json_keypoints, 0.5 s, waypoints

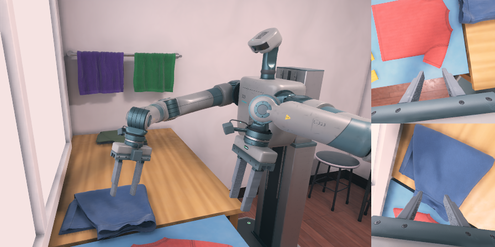R 720 195 865, 25 15 -95, -91 -30 -29, 62. L 426 456 948, 18 0 -98, 0 -100 0, 52. Base. Camera 756 969 1335, -30 -91 -28, -95 30 3
{"right": {"points": [689.7, 176.5, 979.8, 757.2, 207.3, 877.0, 683.2, 182.7, 853.4]}, "left": {"points": [404.7, 456.5, 1066.3, 426.3, 420.3, 948.4, 426.0, 492.3, 948.2]}, "base": [0.0, 0.0, 0.000]}

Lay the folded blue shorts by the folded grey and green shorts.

{"right": {"points": [700.5, 141.8, 984.0, 765.9, 153.8, 876.1, 686.4, 161.9, 859.7]}, "left": {"points": [404.9, 454.9, 1066.4, 426.1, 420.3, 947.9, 426.1, 492.3, 948.7]}}
